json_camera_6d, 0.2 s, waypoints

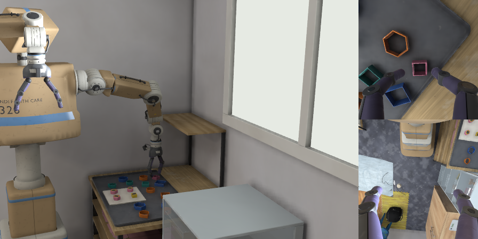R -491 -49 1449, -2 98 21, 90 -8 43, 126, tips 0 -74 146, 0 74 147. L -124 281 2182, -2 98 21, 57 -17 81, 48, tips 0 32 146, 0 -32 146. Base. Camera 781, 1 -98 -21
{"right": {"position": [-0.491, -0.049, 1.449], "rotation": [-0.434, -0.200, 0.879, 0.901, -0.079, 0.427], "gripper": 0.126, "thumb": [0.000, -0.074, 0.146], "index": [0.000, 0.074, 0.147]}, "left": {"position": [-0.124, 0.281, 2.182], "rotation": [-0.822, -0.135, 0.553, 0.569, -0.165, 0.806], "gripper": 0.048, "thumb": [0.000, 0.032, 0.146], "index": [0.000, -0.032, 0.146]}, "base": [0.000, 0.000, 0.000]}

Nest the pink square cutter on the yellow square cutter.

{"right": {"position": [-0.491, -0.049, 1.449], "rotation": [-0.434, -0.199, 0.879, 0.901, -0.080, 0.427], "gripper": 0.126, "thumb": [0.000, -0.074, 0.146], "index": [0.000, 0.074, 0.147]}, "left": {"position": [-0.124, 0.287, 2.183], "rotation": [-0.823, -0.130, 0.554, 0.569, -0.171, 0.805], "gripper": 0.048, "thumb": [0.000, 0.032, 0.146], "index": [0.000, -0.032, 0.146]}, "base": [0.000, 0.000, 0.000]}
